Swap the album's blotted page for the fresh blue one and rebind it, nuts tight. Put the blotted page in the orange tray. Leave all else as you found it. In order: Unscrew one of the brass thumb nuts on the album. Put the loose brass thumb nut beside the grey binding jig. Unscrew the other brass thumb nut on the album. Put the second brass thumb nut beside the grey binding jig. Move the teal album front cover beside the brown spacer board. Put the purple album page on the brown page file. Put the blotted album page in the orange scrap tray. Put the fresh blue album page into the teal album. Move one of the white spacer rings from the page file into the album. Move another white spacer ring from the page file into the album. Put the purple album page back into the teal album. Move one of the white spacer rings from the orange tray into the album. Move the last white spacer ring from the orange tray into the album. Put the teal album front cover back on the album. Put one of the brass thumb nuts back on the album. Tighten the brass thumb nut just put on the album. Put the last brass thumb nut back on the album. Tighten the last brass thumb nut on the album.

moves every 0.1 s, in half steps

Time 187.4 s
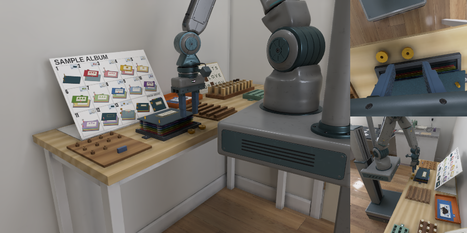C516 R511568477501600500427500432044e551431483

R507542500
R502534499500496500500
R500518500500500500500
R501508502
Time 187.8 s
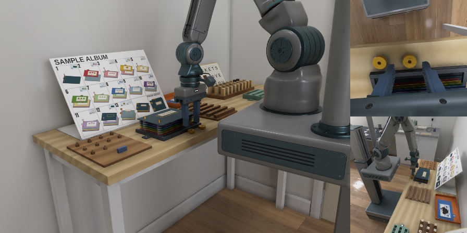C516 R512575477500600500432500427044e544435485

hold
R500500500
hold
R499504498500498500500
R501510497500492500500
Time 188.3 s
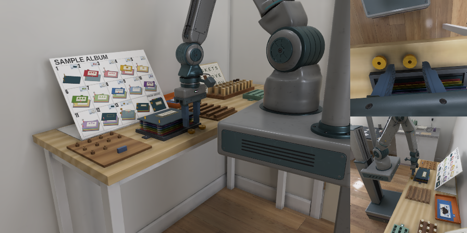C516 R512576477500600500432500427044e544435485

R501520497500486500500
R499528496500480500500
R498530497500484500500
R499524498
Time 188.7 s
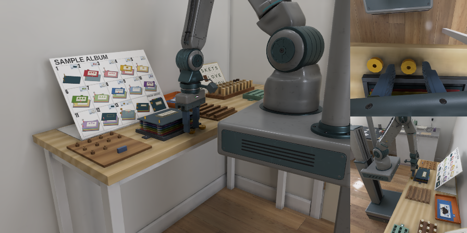C516 R512581476500600500440500420044e538438485

R500514500500498500500
hold
R500502500501498502460
R501500502501500502460
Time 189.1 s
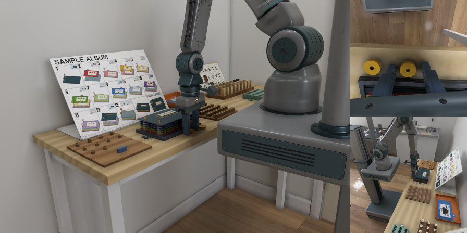C516 R512583476500600500441500419029e535439485

R500500500502500499471
hold
R500492500
R502480499500498500500
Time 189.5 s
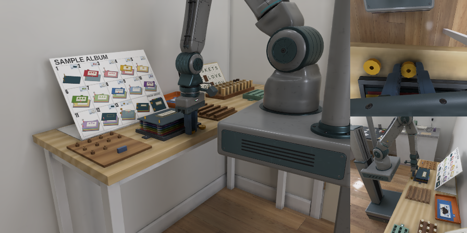C516 R512582476501600500442501419023e536439484

R500458500500494500500
R498436501500492500500
R488426504498490501500
R472430505497488499500
